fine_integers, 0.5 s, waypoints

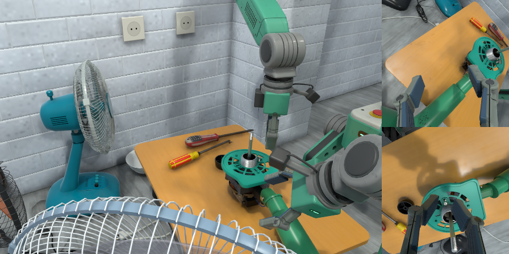R 464 -79 398, 2 3 -100, 63 78 4, 24. L 606 92 401, 14 -70 -70, -57 -63 52, 70. Base. Camera 936 429 788, -40 -79 -46, -89 46 0
46351,-7851,39840,10402,29507,576,2433,60584,9164,40119,23004,-6616,4589,6976,0,0,0

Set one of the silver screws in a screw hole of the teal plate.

47934,-8454,37829,7221,30530,258,2432,60561,9148,40098,23019,-6621,4571,6974,-6,15,-1
